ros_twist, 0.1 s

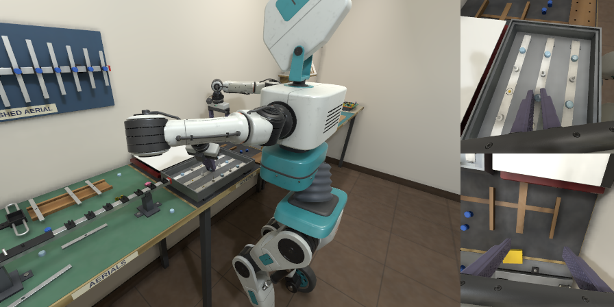R 586 -176 888, 0 -11 -99, 100 -1 0, 110. L 355 144 838, 18 -50 -85, -94 -33 0, 14. Base. Camera -232 754 1306, 56 -71 -42, -78 -63 3

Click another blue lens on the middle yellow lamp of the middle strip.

right_twist: {linear: {x: 0.000, y: 0.000, z: 0.000}, angular: {x: 0.00, y: 0.00, z: 0.00}}
right_gripper: {position: 0.110}
left_twist: {linear: {x: 0.000, y: 0.000, z: 0.000}, angular: {x: 0.00, y: 0.00, z: 0.00}}
left_gripper: {position: 0.026}
cmd_vel: {linear: {x: 0.000, y: 0.000}, angular: {z: 0.00}}
